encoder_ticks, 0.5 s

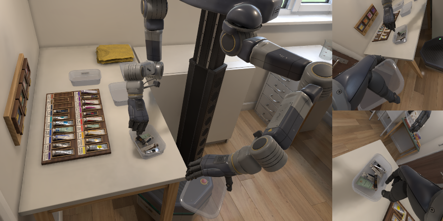R joints -58 9 29 105 10 -81 -47, 389 22 75, 17 -14 -97, 33 94 -8, 10, tips 15 28 125, 15 64 126, 7 43 74, -10 40 66, -21 39 60. L joints 77 87 -106 72 -49 71 89, 432 400 153, -1 0 -100, -27 96 0, 96, tips 16 17 121, 22 -113 120, 4 -108 124, -12 -110 120, -28 -104 102. Torso joints 666. Base. Camera 919 578 804, -61 -48 -63, -67 74 9
1392,2145,2383,3242,2166,1124,1517,10,15,28,125,15,64,126,7,43,74,-10,40,66,-21,39,60,2927,3038,840,2868,1490,2857,3057,96,16,17,121,22,-113,120,4,-108,124,-12,-110,120,-28,-104,102,666,0,0,2048

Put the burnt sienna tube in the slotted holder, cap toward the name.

1393,2146,2383,3241,2166,1124,1516,10,15,29,125,15,64,126,7,43,74,-10,40,66,-21,39,60,3004,3050,826,2927,1486,2756,3158,96,10,-15,124,22,-82,127,4,-96,125,-11,-96,124,-28,-98,105,666,0,0,2048
